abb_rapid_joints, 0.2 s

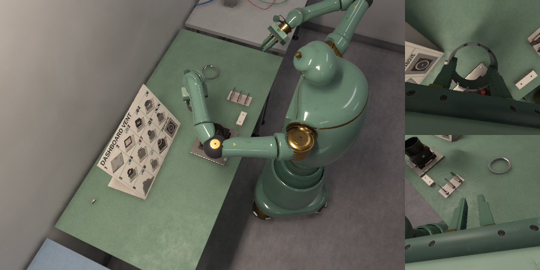R joints 53 114 -55 138 -46 30 -63, 376 -295 176, 51 64 -57, 78 -63 -1, 20. L joints 99 30 -77 86 -127 110 -38, 569 121 157, 12 -17 -98, -84 -54 -1, 55. Torso joints 295. Base. Camera 133 892 1406, 23 -43 -87, -91 -40 -4
T_ROB_R: MoveAbsJ [53.2,114.1,-55.0,138.4,-46.3,30.1,-63.0], vmax, fine, tool0;
T_ROB_R: g_MoveTo 19.6;
T_ROB_L: MoveAbsJ [98.6,29.9,-77.0,85.7,-127.1,110.4,-37.6], vmax, fine, tool0;
T_ROB_L: g_MoveTo 55.0;
Set_torso [295.0];
Set_base [0.0,0.0,0.0];

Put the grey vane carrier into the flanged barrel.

T_ROB_R: MoveAbsJ [53.1,114.1,-54.9,138.4,-46.4,30.0,-62.9], vmax, fine, tool0;
T_ROB_L: MoveAbsJ [99.2,38.1,-76.8,95.3,-123.1,111.7,-45.2], vmax, fine, tool0;
T_ROB_L: g_MoveTo 67.5;
